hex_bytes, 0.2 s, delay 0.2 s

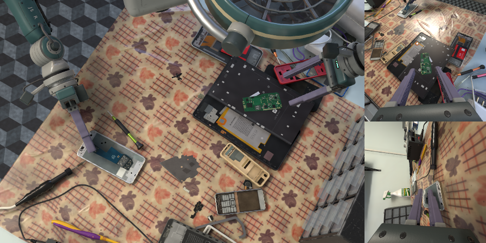R -146 1020 255, 41 34 -84, -15 94 31, 13. L 303 963 383, -60 80 -8, -14 0 99, 55. Camera 1056, 5 95 30, 100 -6 0

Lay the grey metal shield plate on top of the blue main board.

80A82781167680C807D668008008008008008004F5
